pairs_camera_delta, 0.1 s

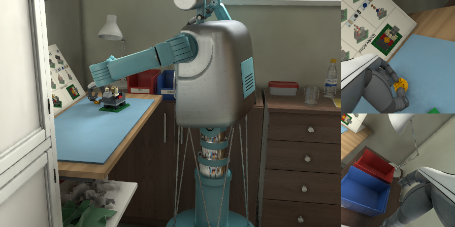R 133 -425 2313, 0 96 29, -90 -13 41, 96, tips 15 -12 123, 21 106 124, 4 106 125. L -354 -50 2007, 0 96 29, 93 11 -35, 7, tips 18 -31 107, 18 -63 107, 6 -43 70. Base. Camera 557, 0 -96 -29

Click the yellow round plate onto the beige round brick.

R: position x=+0 y=+0 z=+0 | L: position x=+5 y=-33 z=-14 grip=-7 thumb thumb_x=+1 thumb_y=-6 thumb_z=-2 index index_x=+1 index_y=+5 index_z=-2 middle middle_x=+0 middle_y=+0 middle_z=-3 | base forward=+0 left=+0 turn_left=+0.0
